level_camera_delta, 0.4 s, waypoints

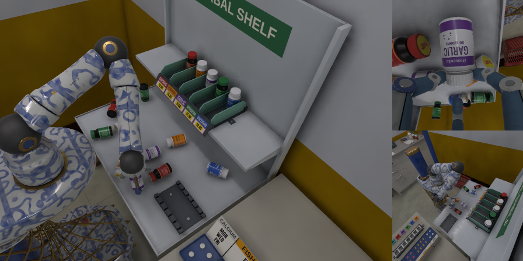R -194 904 584, -15 86 48, -96 -25 15, 48, tips 0 -27 146, 29 16 148, -32 19 146. Base. Camera 1728, 4 76 65, 100 -5 0

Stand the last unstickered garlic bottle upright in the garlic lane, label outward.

R501446514501427503485t500503499i497496499m500500500 B500500500
